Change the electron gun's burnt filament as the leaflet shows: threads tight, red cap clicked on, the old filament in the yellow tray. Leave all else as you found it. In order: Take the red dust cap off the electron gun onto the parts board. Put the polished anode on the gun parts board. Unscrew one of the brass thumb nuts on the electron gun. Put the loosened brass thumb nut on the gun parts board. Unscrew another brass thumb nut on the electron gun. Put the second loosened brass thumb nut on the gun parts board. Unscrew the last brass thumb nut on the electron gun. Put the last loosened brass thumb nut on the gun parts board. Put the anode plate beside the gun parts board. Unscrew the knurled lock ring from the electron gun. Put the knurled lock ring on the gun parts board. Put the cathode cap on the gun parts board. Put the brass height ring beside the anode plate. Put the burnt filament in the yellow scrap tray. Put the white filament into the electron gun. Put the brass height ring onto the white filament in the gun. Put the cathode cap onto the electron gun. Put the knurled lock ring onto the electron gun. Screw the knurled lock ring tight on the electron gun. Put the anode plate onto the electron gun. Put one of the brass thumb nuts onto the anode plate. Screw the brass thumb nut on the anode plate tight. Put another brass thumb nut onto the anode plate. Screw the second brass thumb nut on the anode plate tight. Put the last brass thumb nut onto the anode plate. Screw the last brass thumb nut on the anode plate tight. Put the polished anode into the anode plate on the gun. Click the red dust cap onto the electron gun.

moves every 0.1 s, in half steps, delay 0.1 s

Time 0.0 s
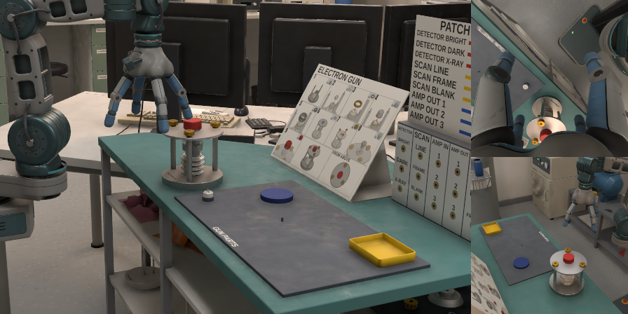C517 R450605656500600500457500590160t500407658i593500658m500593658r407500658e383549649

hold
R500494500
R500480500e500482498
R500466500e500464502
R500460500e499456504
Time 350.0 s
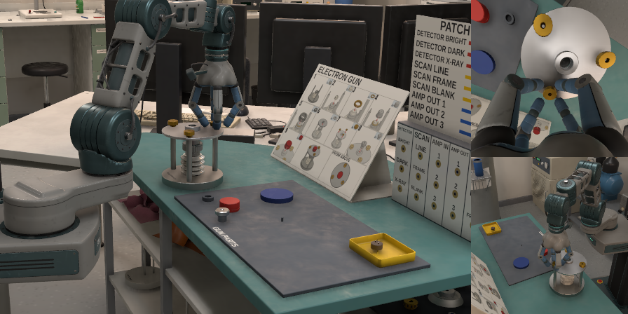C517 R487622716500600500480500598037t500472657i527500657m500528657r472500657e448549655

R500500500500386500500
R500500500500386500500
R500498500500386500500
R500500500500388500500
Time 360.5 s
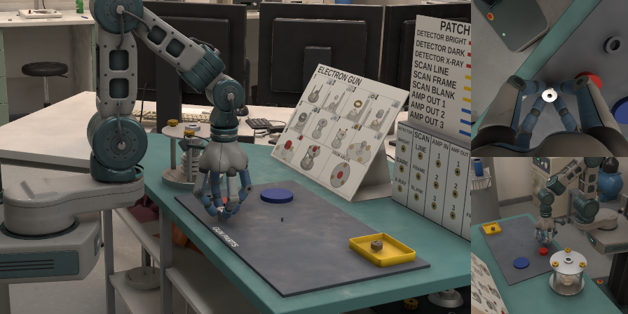C517 R492651634500600500593500537026t500478656i523500656m500522656r478500656e439541618

R498460500i488500495
R498442510500494500500
R493430527500482500500t500509496i486500493m500485493r512500494
R488426551500474500500t500510495i483500491m500483491r514500493
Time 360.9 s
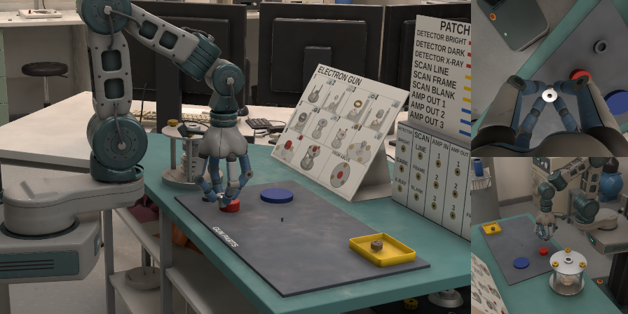C517 R492641636500600500592500540026t500478656i523500656m500522656r478500655e433541617

R482428574500472500500t500512494i481500490m500480490r517500492
R477430589500472502500t500512495
R474432595500470502500m500481490
R474434595500470500500
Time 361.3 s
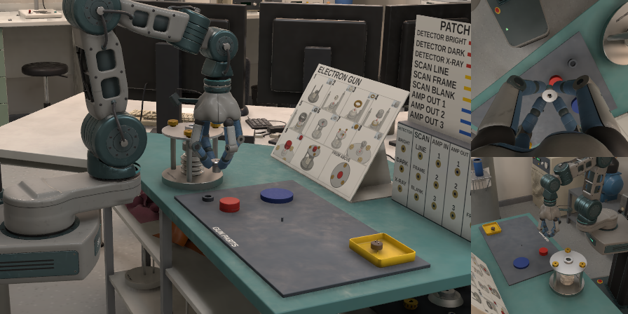C517 R488626651500600500582500557025t500478656i522500656m500522656r478500655e427541617

R474436597502470500500
R473448601502472502500
R472464607500472502500
R472478611500470500500
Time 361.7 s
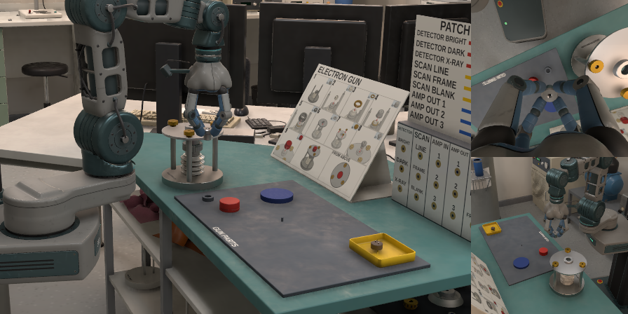C517 R482614672500600500568500573025t500478656i522500656m500522656r478500656e428541623

R471490613502470500500
R472498609502472500500
R473502603502472500500
R476502587502472500500
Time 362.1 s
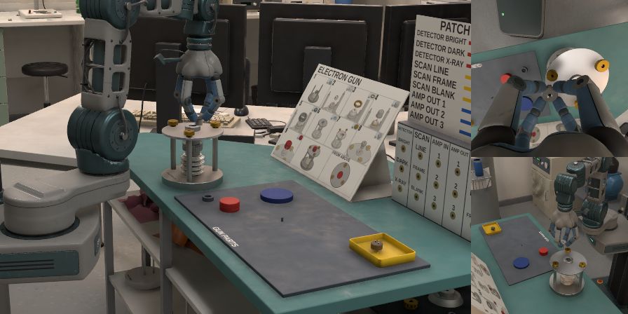C517 R476612696500600499551501586025t500478656i522500656m500522656r478500656e433541636

R480500570502470498500
R490500547502476498500
R496500522
R499498504
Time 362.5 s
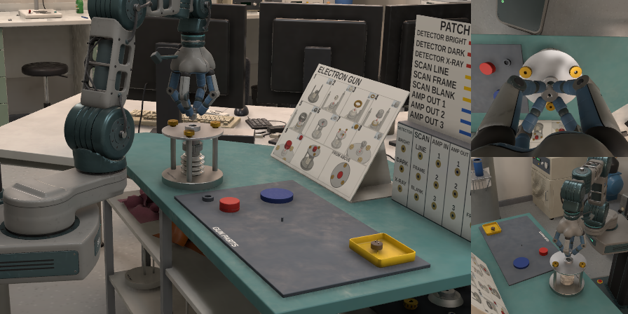C517 R472612709500600500534500594025t500478656i522500656m500522656r478500656e435543647

hold
hold
R500510500
R500518498
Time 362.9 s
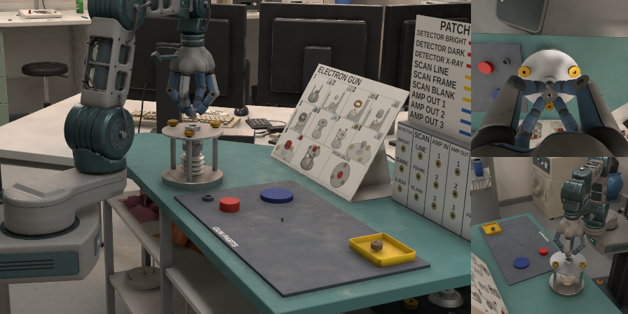C517 R472612709500600500534500594025t500478656i522500656m500522656r478500656e435543647

R500518498
R500512500
R500512500
R498512500
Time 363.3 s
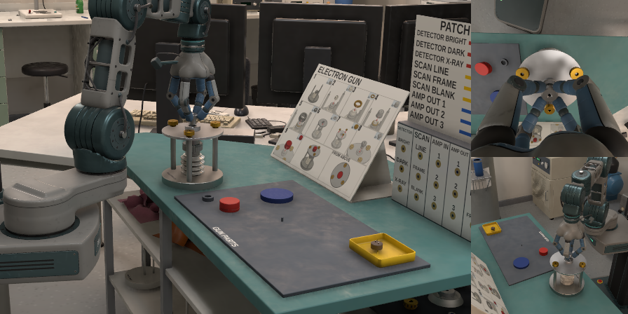C517 R472616709500600500534500594025t500478656i522500656m500522656r478500656e435543647

R500514498
R500514500
R500514498
R500510500
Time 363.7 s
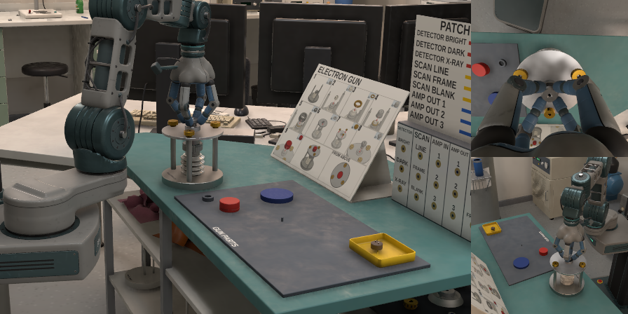C517 R472619709500600500534500594025t500478656i522500656m500522656r478500656e436543647

R500506500
hold
hold
hold
Rt500506498i491500496m501490496r508500497
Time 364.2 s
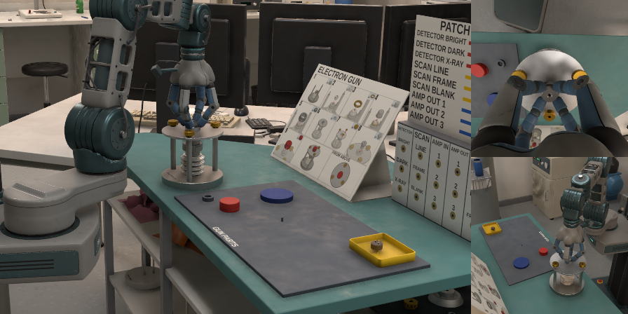C517 R472620709500600500534500594025t500478656i522500656m500522656r478500656e436543647

Rt500499500i499500500m500499500r499500500
Rt500498500i502500500m500502500r498500500
Rt500496500i504500500m500504500r496500500
hold
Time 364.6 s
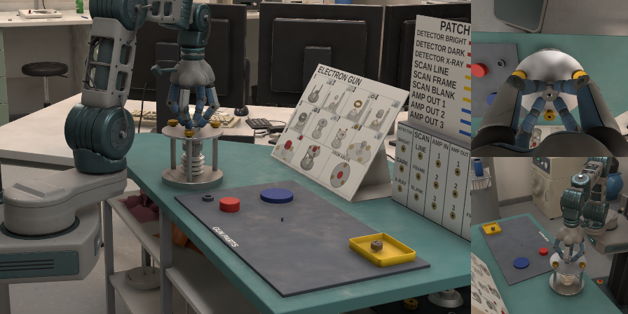C517 R472620709500600500534500594029t500476657i524500657m500524657r476500656e436543647

hold
Rt500497500i503500500m500503500r498500500
R500492498t500490501i510500501m500511501r490500501
R500480498t500490501i510500501r489500501
R504468488t500492501r491500501
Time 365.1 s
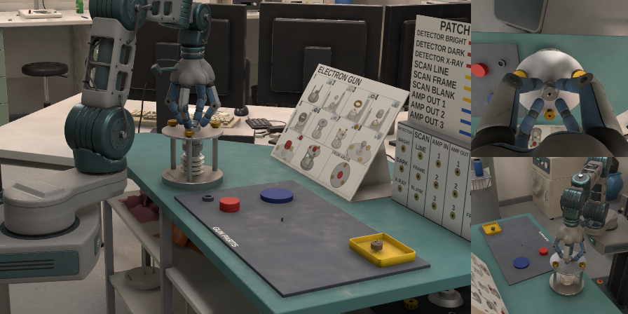C517 R472619709500600500534500594045t500468657i531500657m500531657r469500657e436543647

R513464472i504500500m500504500
R523470445i502500500e494492465
R534486416t500499500r499500500e492490450
R543496400
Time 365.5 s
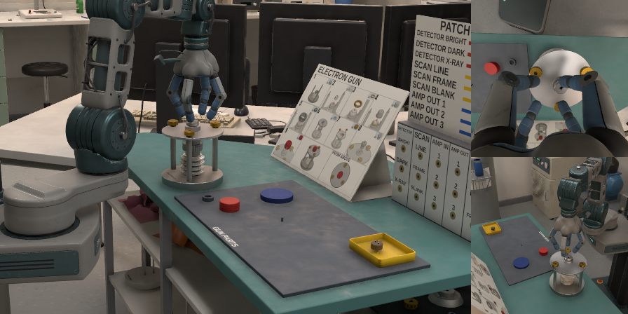C517 R475612701500600501534499594056t500463658i537500657m500537657r463500657e435542643

R548502390
R546512390
R544528394
R540550403
